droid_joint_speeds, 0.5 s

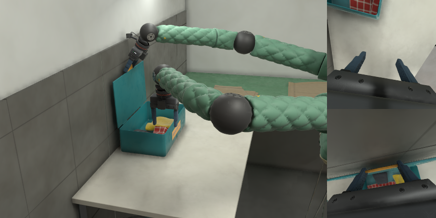R joints 103 3 -89 48 -101 73 -143, 1090 119 371, 52 10 -85, 18 -98 0, 80. L joints 113 58 -109 104 101 -87 -35, 766 363 226, 0 0 -100, -98 -18 0, 81. Torso joints 598. Base. Camera 92 1622 855, 44 -82 -37, -88 -47 -3

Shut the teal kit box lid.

[0.03, 0.19, 0.00, 0.44, 0.04, 0.15, 0.23, 0.37, 0.00, 0.00, 0.00, 0.00, 0.00, 0.00, 0.00, 0.26, 0.000, 0.000, 0.000, -0.002]
